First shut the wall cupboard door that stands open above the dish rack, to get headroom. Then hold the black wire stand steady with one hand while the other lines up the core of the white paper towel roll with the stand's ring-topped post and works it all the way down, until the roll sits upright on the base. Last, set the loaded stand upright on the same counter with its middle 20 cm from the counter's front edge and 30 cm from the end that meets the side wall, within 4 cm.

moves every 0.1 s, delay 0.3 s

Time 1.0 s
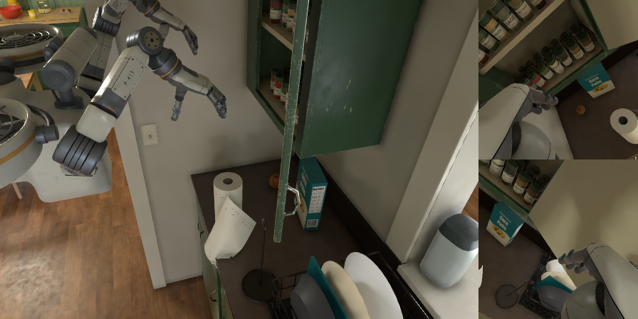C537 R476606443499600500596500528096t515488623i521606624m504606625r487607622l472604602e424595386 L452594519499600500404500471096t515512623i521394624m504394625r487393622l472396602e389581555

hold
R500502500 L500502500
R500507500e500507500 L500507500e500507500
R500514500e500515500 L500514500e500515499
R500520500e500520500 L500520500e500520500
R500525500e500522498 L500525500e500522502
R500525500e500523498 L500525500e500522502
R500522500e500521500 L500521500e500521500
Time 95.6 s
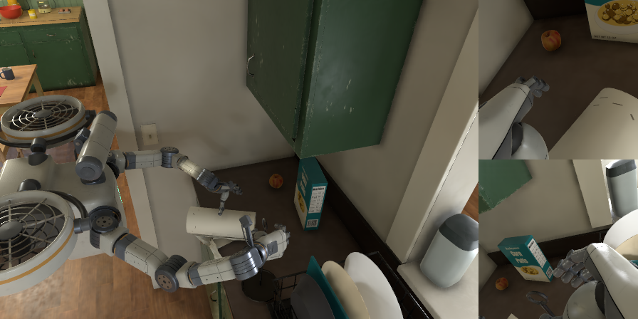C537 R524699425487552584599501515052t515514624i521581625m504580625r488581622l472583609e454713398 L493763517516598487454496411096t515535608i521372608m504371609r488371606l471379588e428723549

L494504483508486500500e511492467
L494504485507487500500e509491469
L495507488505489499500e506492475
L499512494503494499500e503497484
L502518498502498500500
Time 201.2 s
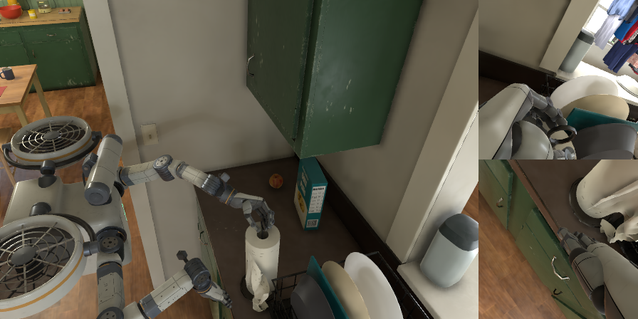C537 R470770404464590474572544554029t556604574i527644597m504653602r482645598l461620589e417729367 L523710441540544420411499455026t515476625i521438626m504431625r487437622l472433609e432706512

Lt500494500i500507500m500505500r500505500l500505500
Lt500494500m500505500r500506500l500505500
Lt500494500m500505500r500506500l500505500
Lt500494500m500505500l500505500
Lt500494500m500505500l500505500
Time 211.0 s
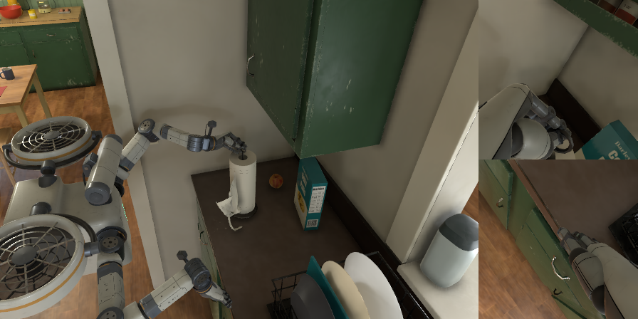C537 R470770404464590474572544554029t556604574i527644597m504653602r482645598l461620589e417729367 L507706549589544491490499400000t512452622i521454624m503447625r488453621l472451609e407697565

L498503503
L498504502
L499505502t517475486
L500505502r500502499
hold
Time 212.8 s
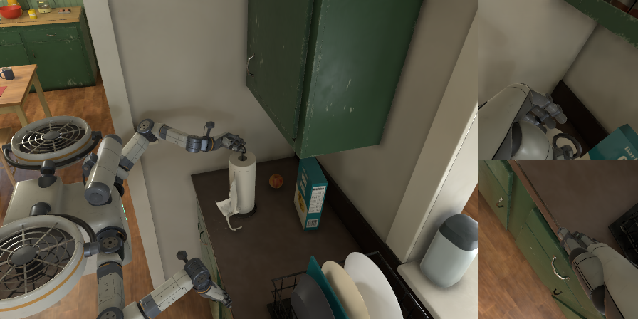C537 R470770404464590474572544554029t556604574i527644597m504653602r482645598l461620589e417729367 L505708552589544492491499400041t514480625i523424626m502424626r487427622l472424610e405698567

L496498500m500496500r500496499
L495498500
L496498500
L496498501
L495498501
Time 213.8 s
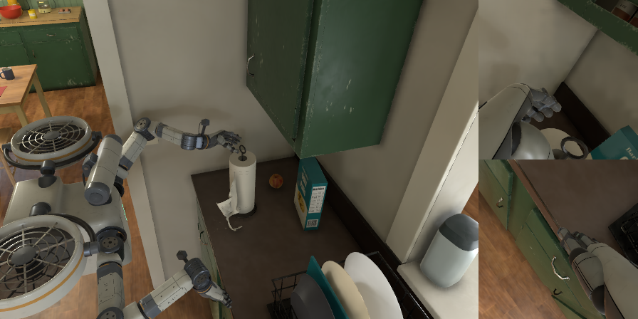C537 R470770404464590474572544554029t556604574i527644597m504653602r482645598l461620589e417729367 L500706552589544492491499400076t515499624i521408625m504407625r487407621l472406608e401697570

hold
L491498497e494495501
L481495494
L472493491
L467492488
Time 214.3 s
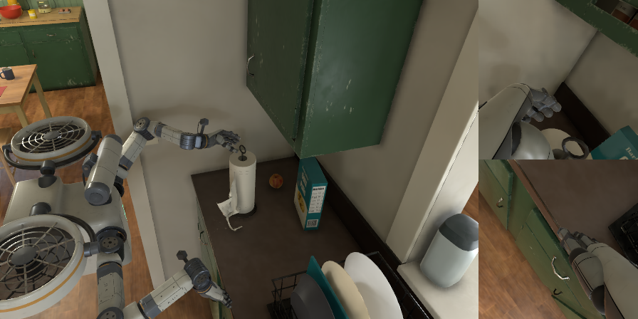C537 R470770404464590474572544554029t556604574i527644597m504653602r482645598l461620589e417729367 L498705552589544492491499400076t515499624i521408625m504407625r487407621l472406608e400696570

L466491487
L467490488e483492502
L473492490
L481495493
L490498496
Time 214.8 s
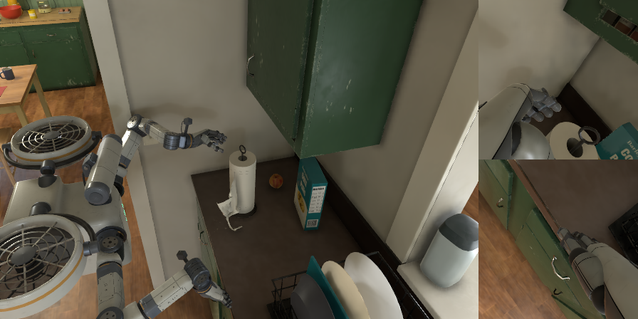C537 R470770404464590474572544554029t556604574i527644597m504653602r482645598l461620589e417729367 L481700546589544492491499400076t515499624i521408625m504407625r487407621l472406607e392694572

hold
hold
L500500500
hold
hold
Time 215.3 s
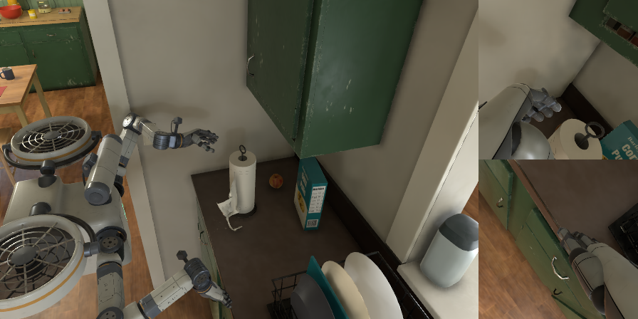C537 R470770404464590474572544554029t556604574i527644597m504653602r482645598l461620589e417729367 L476699544589544492491499400076t515499624i521408625m504407625r487407621l472406607e389693573

hold
hold
hold
hold
hold
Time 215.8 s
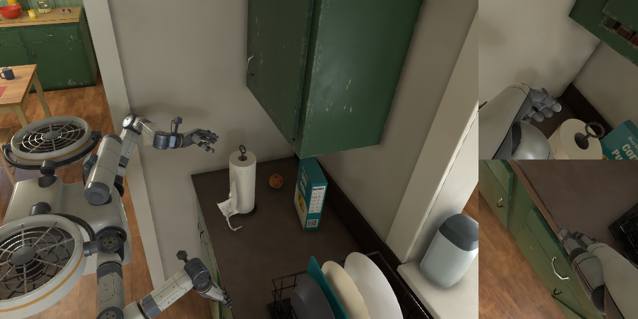C537 R470770404464590474572544554029t556604574i527644597m504653602r482645598l461620589e417729367 L476699544589544491491499400076t515499624i521408625m504407625r487407621l472406607e389693573

hold
hold
hold
hold
hold
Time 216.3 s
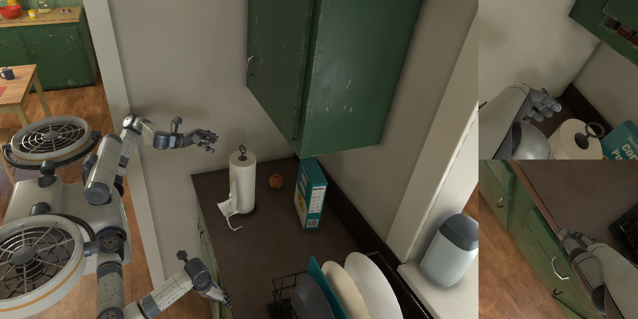C537 R470770404464590474572544554029t556604574i527644597m504653602r482645598l461620589e417729367 L476699544589544491491499400076t515499624i521408625m504407625r487407621l472406607e389693573

done
